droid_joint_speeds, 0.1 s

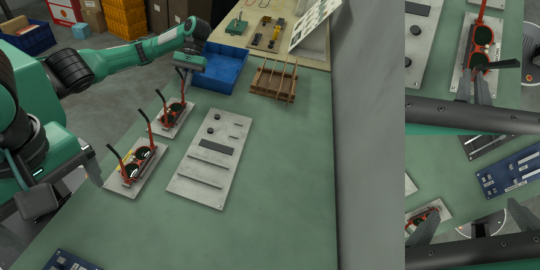R joints 128 19 -98 88 126 -97 68, 523 -30 1019, 0 0 -100, 0 -100 0, 110. L joints 138 114 -108 118 122 -102 -54, 332 486 856, 19 -60 -78, -96 -28 -2, 7. Torso joints 375. Base. Camera 768 -49 1343, -38 58 -72, 81 58 5

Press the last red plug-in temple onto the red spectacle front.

[0.01, 0.02, 0.01, 0.02, 0.00, 0.00, 0.01, 0.00, 0.01, -0.05, 0.14, -0.02, 0.09, -0.08, 0.08, 0.80, 0.000, 0.000, 0.000, 0.00]
